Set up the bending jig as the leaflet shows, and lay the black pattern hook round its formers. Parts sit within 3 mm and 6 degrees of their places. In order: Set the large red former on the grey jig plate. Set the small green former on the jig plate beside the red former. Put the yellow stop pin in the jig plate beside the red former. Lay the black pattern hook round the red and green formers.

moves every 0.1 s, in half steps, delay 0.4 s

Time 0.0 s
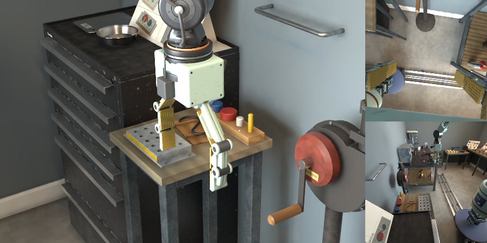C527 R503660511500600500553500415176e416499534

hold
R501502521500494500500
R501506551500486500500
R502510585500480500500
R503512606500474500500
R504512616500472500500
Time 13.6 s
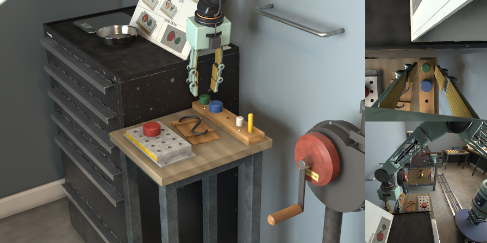C527 R514703709493598516592500538060e441552639

R499508499
R500504500
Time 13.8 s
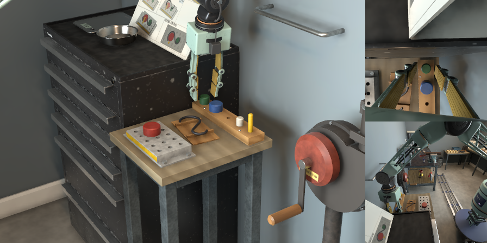C527 R515708709493598516592500538060e442555640

R500502500
hold
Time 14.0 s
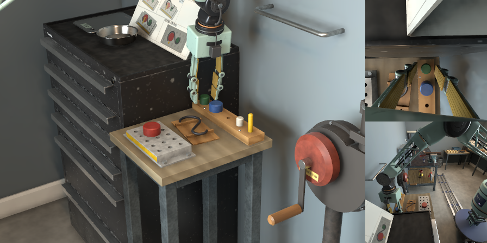C527 R515709709493598516592500538060e443556640

hold
hold
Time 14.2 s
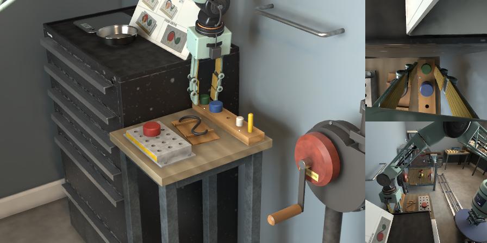C527 R515710709493598516592501538051e443557641

hold
R500480500
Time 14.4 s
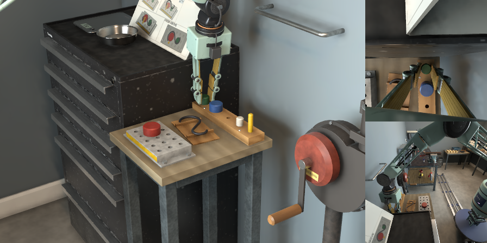C527 R515710709493598516592500538033e443557641

R497458497
R492440483
R483440464
R469456436
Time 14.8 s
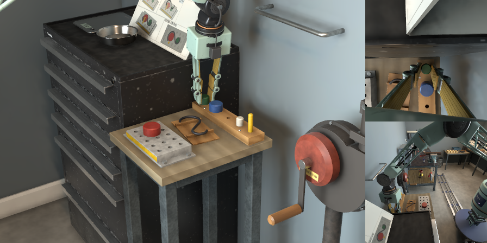C527 R515710709493598516592501538033e443556640

R458474413
R453492402
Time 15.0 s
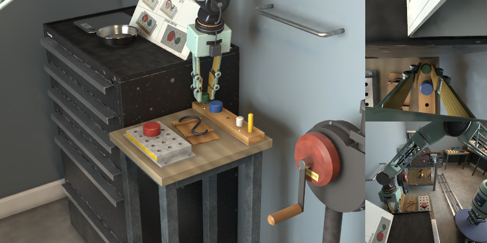C527 R515706709493598516592500538033e442554640

R452496400
R453498402
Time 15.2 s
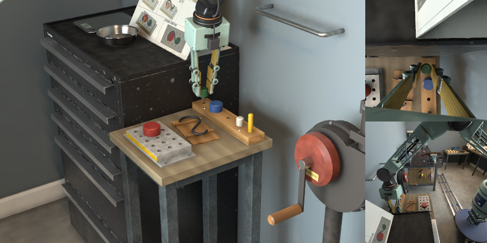C527 R513701705494598516592500538033e440548637

R453498402
R453498402
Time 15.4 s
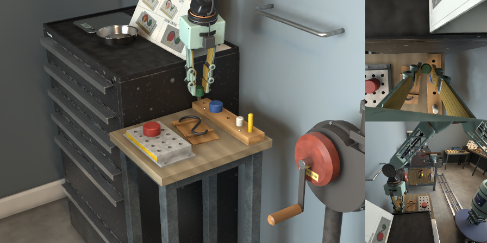C527 R509698697494598517592499538033e437540632

R453500402
R453500402
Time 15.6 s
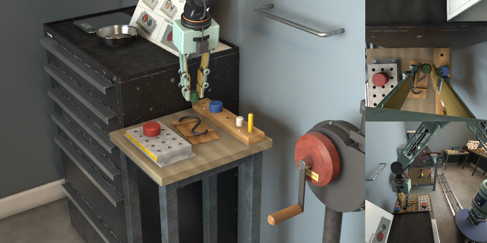C527 R503697684495598518592498538033e434531623

R453500402
R453504405
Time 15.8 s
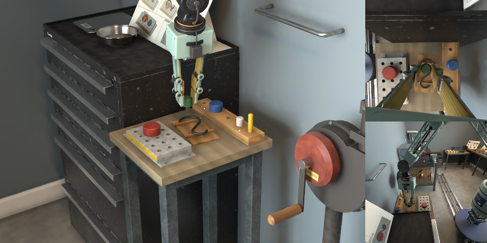C527 R499697677494598518592498538033e434529621

R458510413
R470522438
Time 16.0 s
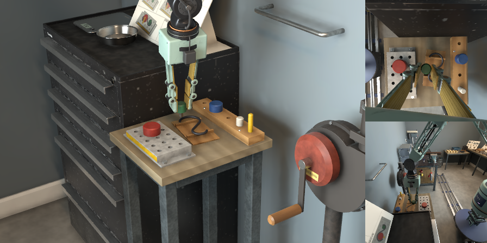C527 R494697666494598517592499538033e432524615

R482526462
R491520484
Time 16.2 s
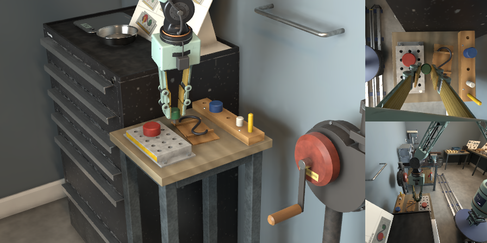C527 R488697654494598517592499538033e430518607

hold
hold
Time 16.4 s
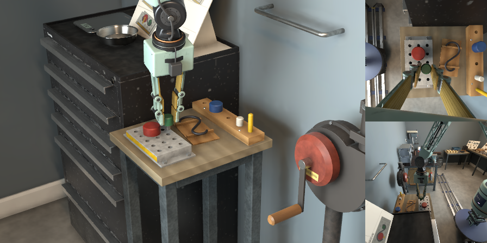C527 R485698647494598517592499538033e430517605

hold
R501510499
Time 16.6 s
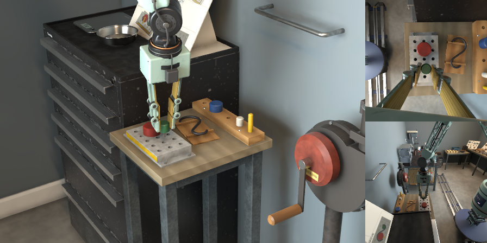C527 R483701643493598517592500538033e431518604

R501520499
R501526499
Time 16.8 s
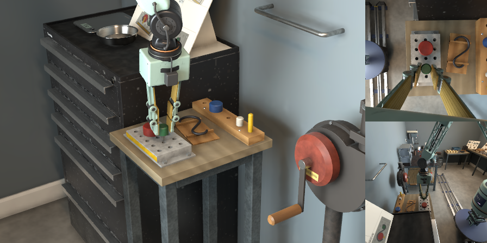C527 R482702642493598516592500538033e432518604

R500522500
R500520500
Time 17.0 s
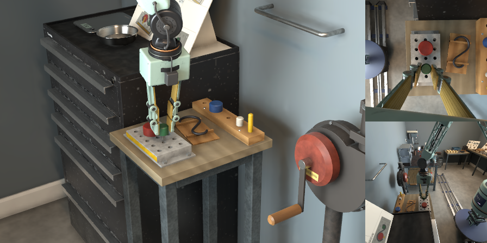C527 R482702642493598516592501538033e432518604

R500520500
R500512500
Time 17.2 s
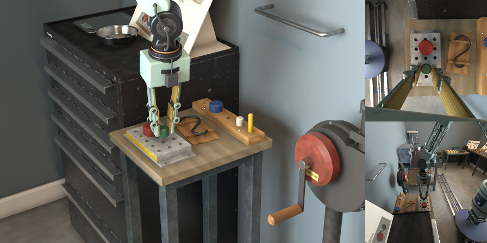C527 R483704642493598516592501538033e433520604

R500504500501500499500
hold
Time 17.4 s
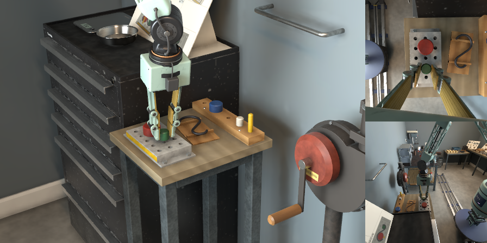C527 R483707642493598516592501538033e435521605

hold
R500502500499500501521
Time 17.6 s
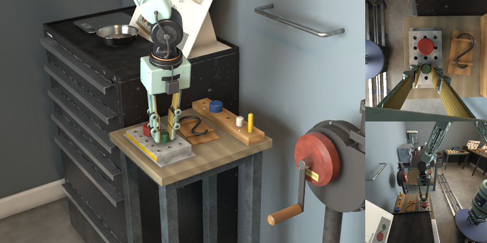C527 R483709642493598516592501538033e436523605

hold
hold
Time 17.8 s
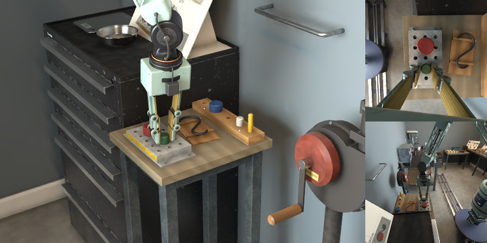C527 R483709642493598516592500538033e436523605

hold
hold
